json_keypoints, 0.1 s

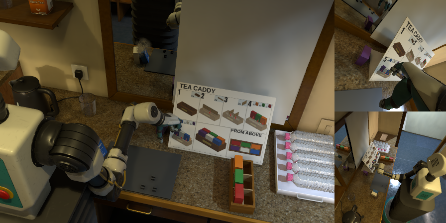R 518 -316 129, -3 -15 -99, 86 -51 5, 79, tips 15 0 124, 24 93 126, 6 94 125, -10 40 66, -21 39 59. Base. Camera -508 -515 1230, 72 15 -68, 23 -97 3
{"arm": {"points": [521.9, -298.1, 248.0, 476.1, -290.9, 126.8, 560.6, -341.4, 132.0], "thumb": [14.6, -0.1, 124.4], "index": [24.1, 93.2, 125.6], "middle": [6.4, 93.7, 125.4], "ring": [-10.0, 40.3, 66.1], "little": [-21.4, 38.8, 59.5]}, "base": [0.0, 0.0, 0.000]}

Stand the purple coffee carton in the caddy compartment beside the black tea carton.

{"arm": {"points": [556.1, -252.8, 248.0, 504.9, -254.1, 128.0, 599.9, -292.6, 131.7], "thumb": [14.6, -2.1, 124.4], "index": [24.1, 95.9, 125.6], "middle": [6.3, 95.8, 125.4], "ring": [-10.0, 40.4, 66.3], "little": [-21.2, 38.8, 59.5]}}
